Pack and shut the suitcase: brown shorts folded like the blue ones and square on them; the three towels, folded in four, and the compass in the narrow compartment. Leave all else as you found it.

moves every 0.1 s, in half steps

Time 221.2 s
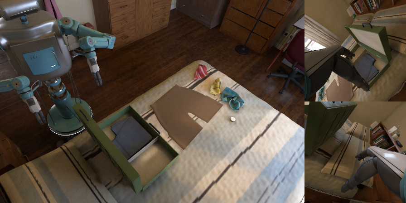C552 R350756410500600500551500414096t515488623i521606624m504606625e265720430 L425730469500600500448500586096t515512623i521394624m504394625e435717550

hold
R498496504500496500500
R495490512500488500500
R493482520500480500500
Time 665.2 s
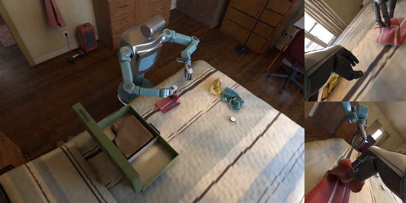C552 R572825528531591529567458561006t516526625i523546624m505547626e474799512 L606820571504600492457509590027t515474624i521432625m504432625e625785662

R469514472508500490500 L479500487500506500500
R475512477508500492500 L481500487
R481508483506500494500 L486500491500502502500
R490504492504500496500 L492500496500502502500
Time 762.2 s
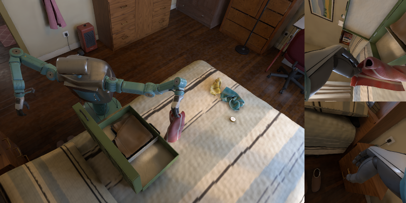C552 R279824462501600507484507401042t515518624i521575626m504575625e255762549 L562769429528587460547524585001t517465624i520447625m504450626e516778491

L500504500
hold
hold
hold
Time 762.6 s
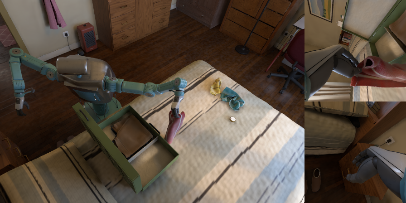C552 R279824462501600507484507401042t515518624i521575626m504575625e255762549 L562770429528587460547524585001t517465624i520447625m504450626e516778491

hold
hold
hold
hold
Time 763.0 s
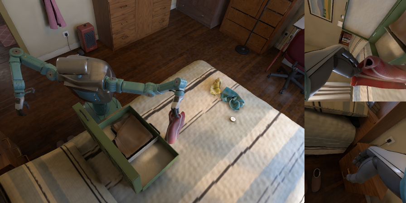C552 R279824462501600507484507401042t515518624i521575626m504575625e255762549 L562770429528587460547524585001t517465624i520447625m504450626e516778491

hold
hold
hold
hold
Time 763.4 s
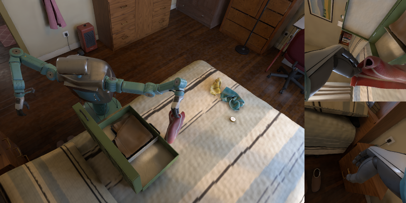C552 R279824462501600507484507401042t515518624i521575626m504575625e255762549 L562770429528587460547524585001t517465624i520447625m504450626e516778491

hold
hold
hold
hold
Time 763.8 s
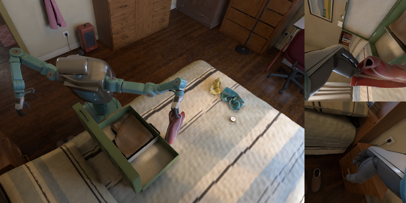C552 R279824462501600507484507401042t515518624i521575626m504575625e255762549 L562770429528587460547524585001t517465624i520447625m504450626e516778491

hold
L498506494502502498500
L497512488504506496500
L495518484504508496500
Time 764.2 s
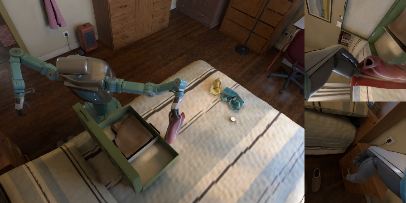C552 R279824462501600507484507401042t515518624i521575626m504575625e255762549 L561771428528587461549522584001t517465624i520447625m504450626e516778491

L493524480506510494500
L493526480508510494500
L491524478506512494500
L491524478506512494500
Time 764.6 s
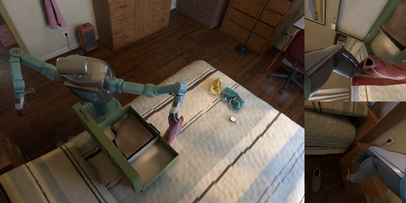C552 R279824462501600507484507401042t515518624i521575626m504575625e255762549 L560776423529588463556516581001t517465624i520447625m504450626e515778489

L493526478506512494500
L491524476506510494500
L489522475506508496500
L487520477504508498500
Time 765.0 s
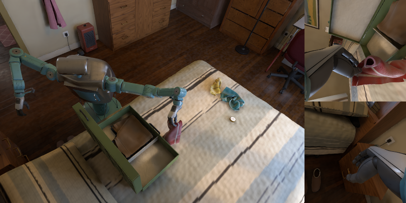C552 R279824462501600507484507401042t515518624i521575626m504575625e255762549 L558781418529589465562510577001t517465624i520447625m504451626e515778486

L485518475504508498500
L483516475504506498500
L483516473502506498500
L485518475502506500500
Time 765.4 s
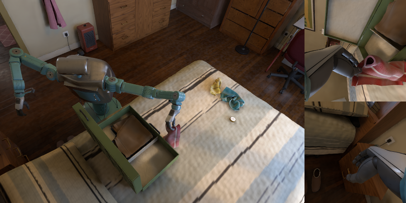C552 R279824462501600507484507401042t515518624i521575626m504575625e255762549 L555785413529589465566507574001t517465624i520447625m504451626e514779484

L483518475502506500500
L483518475504506500500
L483516475504508498500
L483516473502508498500
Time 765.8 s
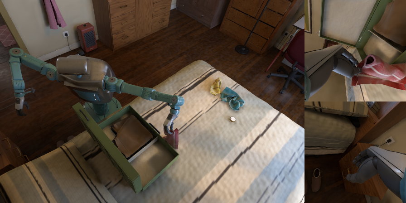C552 R279824462501600507484507401042t515518624i521575626m504575625e255762549 L551789408527590466570505571001t517465624i520446625m504451626e513779481

L485516475502506498500
L483516475504506500500e497498488
L483516475504506500500
L481516477502504500500
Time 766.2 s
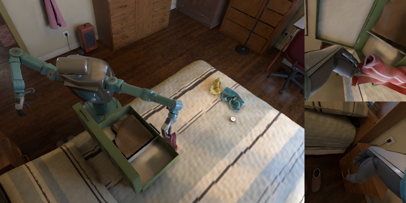C552 R279824462501600507484507401042t515518624i521575626m504575625e255762549 L548793402526591467573503568001t517465624i520446625m504451626e512779478

L479516477504504498500
L479516479504504498500
L477514477502504500500
L477516477502504500500
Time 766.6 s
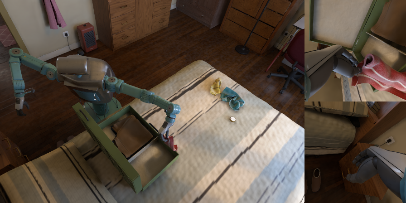C552 R279824462501600507484507401042t515518624i521575626m504575625e255762549 L543796398526591469575501566001t518465624i520446625m504451626e511780476

L477514477504504500500
L477514479504506498500
L479514479
L479516477502504500500
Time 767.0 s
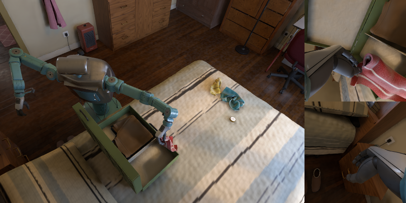C552 R279824462501600507484507401042t515518624i521575626m504575625e255762549 L538799393526592470577499564001t518465624i520446625m504451626e509781473

L477516477504504500500
L477516477504504498500
L479514479504504498500
L483512483502504500500
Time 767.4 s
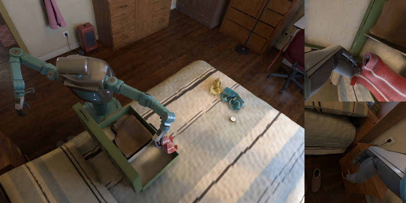C552 R279824462501600507484507401042t515518624i521575626m504575625e255762549 L534802389526592471579497562001t518465624i520446625m504451626e507782469

L487508487
L492504494500502500500
hold
L500500500
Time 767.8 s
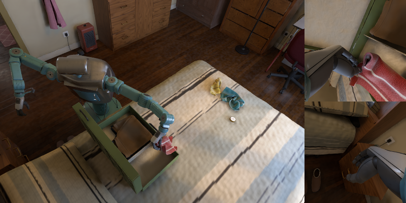C552 R279824462501600507484507401042t515518624i521575626m504575625e255762549 L532804387525593472580497560001t518465624i520446625m504451626e507782468

hold
hold
L508492508500496502500
L515484521498494504500
L524476531496490506500
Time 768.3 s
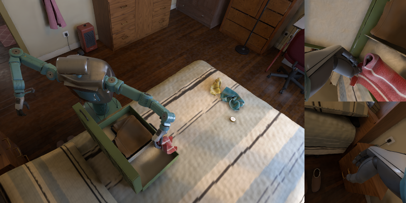C552 R279824462501600507484507401042t515518624i521575626m504575625e255762549 L534802389524593472578499563001t518465624i520446625m504451626e508782469

L528472537496488508500
L530468542496486510500
L530468544496486510500
L530468542496486508500
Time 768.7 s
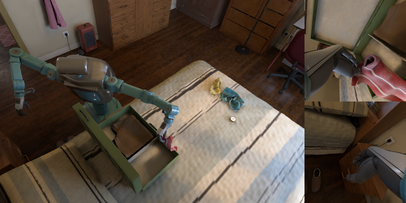C552 R279824462501600507484507401042t515518624i521575626m504575625e255762549 L539796397522593471572505569001t517465624i520446625m504451626e511781476

L530468542494486508500
L532468542494486508500
L530468542496486510500
L524468543496486510500
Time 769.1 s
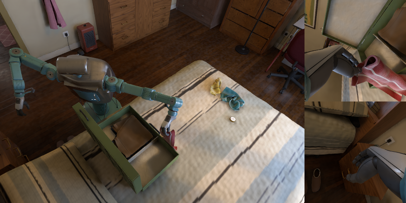C552 R279824462501600507484507401042t515518624i521575626m504575625e255762549 L546788407518593469563513577001t517465624i520446625m504451626e513780482

L518470549496484510500
L513470553496484510500
L509472553496484510500e514506551
L510472551496484510500e510508545
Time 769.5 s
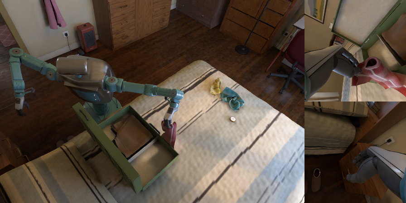C552 R279824462501600507484507401042t515518624i521575626m504575625e255762549 L549782418516593468552520583001t517465624i520446625m504451626e516780492

L510472551496482510500e508508540
L509470553496482510500
L509472553498484510500
L509472553496484510500
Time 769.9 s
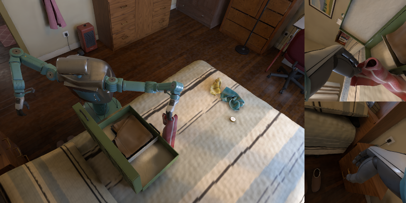C552 R279824462501600507484507401042t515518624i521575626m504575625e255762549 L551776429513593467540526588001t517465624i520446625m504451626e517781500

L511472553496484510500
L509472553496484510500
L506474550498484510500
L499482554498482510500
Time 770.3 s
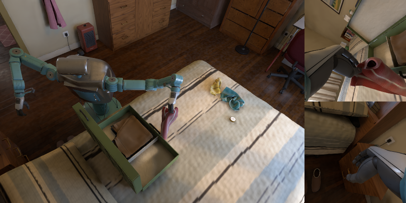C552 R279824462501600507484507401042t515518624i521575626m504575625e255762549 L552770440511593466527530591001t516465624i520447625m504451626e518782507

L491490558498482508500
L487496559498482506500
L485498557500482506500e493524552
L485498557500482508500e494520544
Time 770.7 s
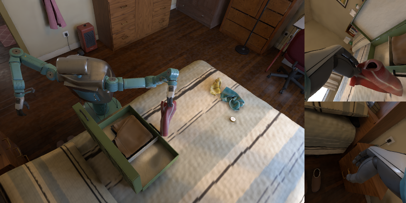C552 R279824462501600507484507401042t515518624i521575626m504575625e255762549 L550769452512593466512533594001t516465624i520447625m504450626e517786519

L487496559500482508500e492518542
L487496559500480508500
L487496557500480508500
L487496557500482508500
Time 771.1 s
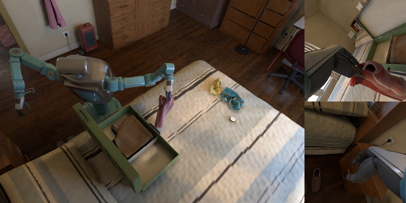C552 R279824462501600507484507401042t515518624i521575626m504575625e255762549 L547769465511594467497533594001t516465624i520447625m504450626e515790528

L485496559498482508500
L485496559498482508500
L487496557500482506500
L490496548500484506500
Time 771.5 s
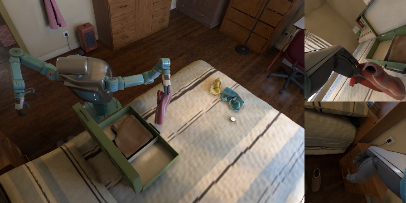C552 R279824462501600507484507401042t515518624i521575626m504575625e255762549 L544768476511594467484534593001t515465624i520447625m504450626e511792537

L492498534500488506500
L495500518
L498500506
hold
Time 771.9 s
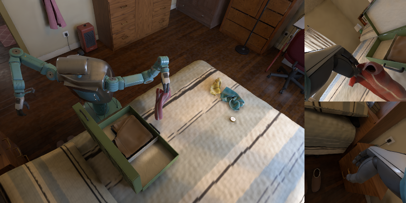C552 R279824462501600507484507401042t515518624i521575626m504575625e255762549 L543768480511594468479534592001t515465624i520447625m504450626e510793540

hold
hold
hold
hold
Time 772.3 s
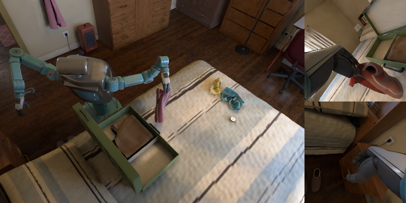C552 R279824462501600507484507401042t515518624i521575626m504575625e255762549 L543768480510594468479534592001t515465624i520447625m504450626e510793539

R500498500 L500498502
R500486502e502484502 L502488504e497486512
R500468502e500470504 L502470506498500500500e497466524
R500452504498500500500e498462506 L502456506e499450528
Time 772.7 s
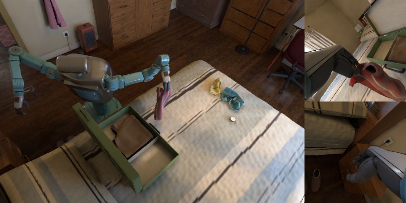C552 R279819462501600507484507401042t515518624i521575626m504575625e255759550 L544763481511594467479535591001t515465624i520447625m504450626e510789542

R500444502e496464504 L500446502e503442526
R500446500e494470502 L500446500e503440524
R500456498e492478498 L500454498e503448522
R500462498e490484496 L500460498e503452520
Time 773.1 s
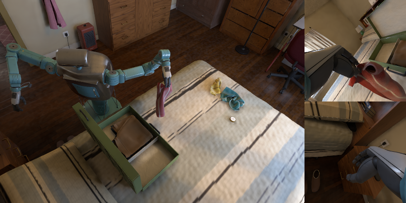C552 R279808462501600506484506401042t515518624i521575626m504575625e254752550 L544753481510594467479534591001t515465624i520447625m504450626e511777547

R500468498e488490493 L498466496e501454524
R498482498502500500500e490498494 L498478496e499464524
L498494496e497482514
L498500496502500500500
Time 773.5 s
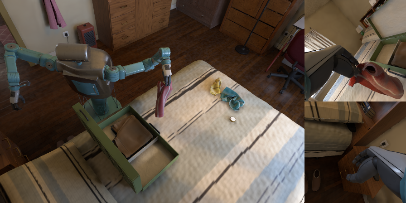C552 R279805462502600507484507401042t515518624i521575626m504575625e252751549 L543749481510594467479534592001t515465624i520447625m504450626e510770551

hold
hold
hold
hold
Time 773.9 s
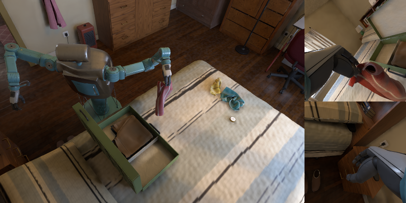C552 R279805462501600507484507401042t515518624i521575626m504575625e252751549 L543749480510594468479534592001t515465624i520447625m504450626e510769551

hold
R500500500
hold
hold
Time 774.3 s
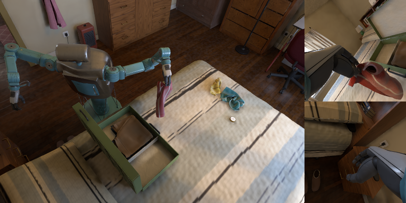C552 R279805462501600507484507401042t515518624i521575626m504575625e252751549 L543749480510594468479534592001t515465624i520447625m504450626e510769551

hold
hold
hold
hold
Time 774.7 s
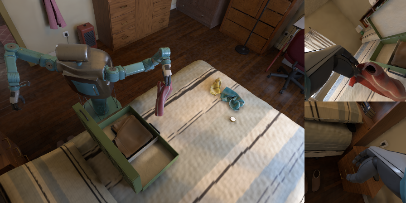C552 R279805462501600507484507401042t515518624i521575626m504575625e252751549 L543749480510594468479534592001t515465624i520447625m504450626e510769551

hold
hold
hold
hold
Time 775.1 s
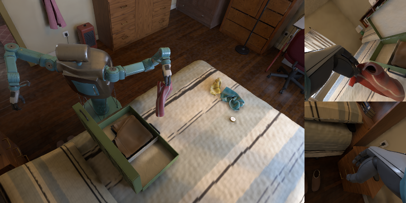C552 R279805462501600507484507401042t515518624i521575626m504575625e252751549 L543749480510594468479534592001t515465624i520447625m504450626e510769551

hold
hold
hold
hold
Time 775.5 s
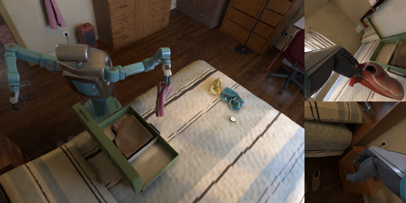C552 R279805462501600507484507401042t515518624i521575626m504575625e252751549 L543749480510594468479534592001t515465624i520447625m504450626e510769551

hold
hold
hold
hold
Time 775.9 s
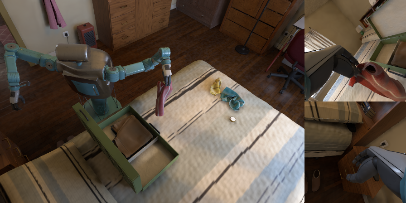C552 R279805462501600507484507401042t515518624i521575626m504575625e252751549 L543749480510594468479534592001t515465624i520447625m504450626e510769551

hold
hold
hold
hold
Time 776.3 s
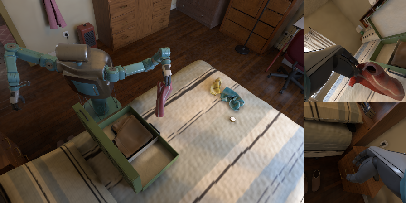C552 R279805462501600507484507401042t515518624i521575626m504575625e252751549 L543749480510594468479534592001t515465624i520447625m504450626e510769551

hold
hold
hold
hold
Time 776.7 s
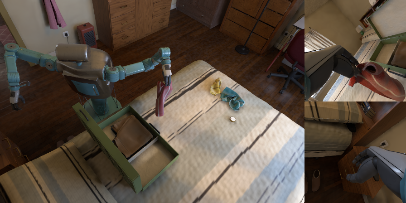C552 R279805462501600507484507401042t515518624i521575626m504575625e252751549 L543749480510594468479534592001t515465624i520447625m504450626e510769551

hold
hold
hold
hold
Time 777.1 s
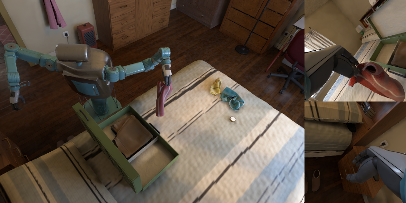C552 R279805462501600507484507401042t515518624i521575626m504575625e252751549 L543749480510594468479534592001t515465624i520447625m504450626e510769551

hold
B498502501
B491508506
B480517514
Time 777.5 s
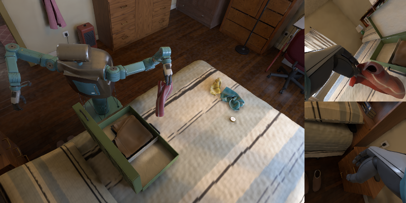C552 R280806462502600507485508401042t515518624i521575626m504575625e254751550 L545749482511594468478534592001t515465624i520447625m504450626e512769553

B470525521
B462532527
B456536530
B454538532
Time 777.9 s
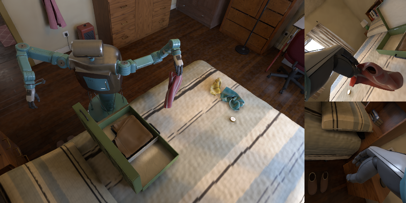C552 R308805468501600507494507400042t515518624i521575626m504575625e270751552 L570749512514594469470534589001t515465624i520447624m504450626e528769576

L502500502 B455537531
B458534529
B465529525
B474522519
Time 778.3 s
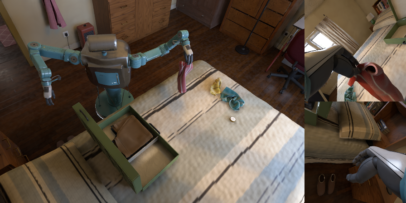C552 R331805476500600507502507400042t515518624i521575626m504575625e290751557 L589749540516594470463534587001t515465624i520447624m504450626e544769604

B484514511
L496498496
hold
hold
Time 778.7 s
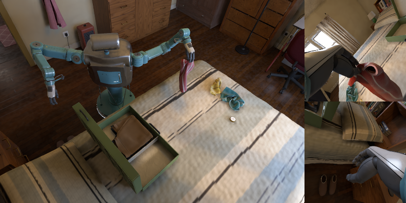C552 R336805478500600507504507400042t515518624i521575626m504575625e294751559 L593749547516594470462534586001t515465624i520447624m504450627e547769610

hold
hold
hold
hold
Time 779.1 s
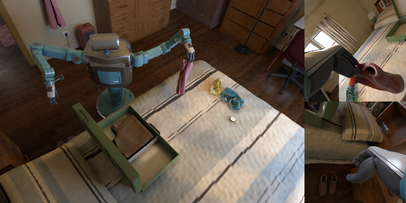C552 R336805478500600507504507400042t515518624i521575626m504575625e294751559 L593749547516594471462534586001t515465624i520447624m504450627e547769610

hold
hold
hold
hold
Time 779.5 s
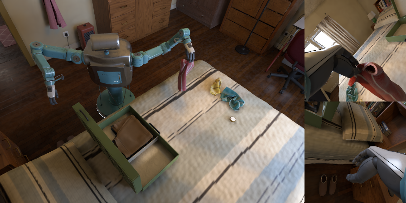C552 R337805478500600507504507400042t515518624i521575626m504575625e294751559 L593749547516594470462534586001t515465624i520447624m504450627e547769610

L498500498
L496500496 B500500501
L494500494 B500501502
L494500492500502500500 B499502503
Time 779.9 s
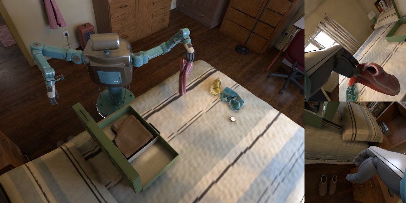C552 R337805478500600507504507400042t515518624i521575626m504575625e294751558 L592749546517594471461534586001t515465624i520447624m504450627e547769610

L493500488 B499503504
L489500485500502500500 B499504505
L487500481500502500500 B498505506
L485500479500504500500 B498505507
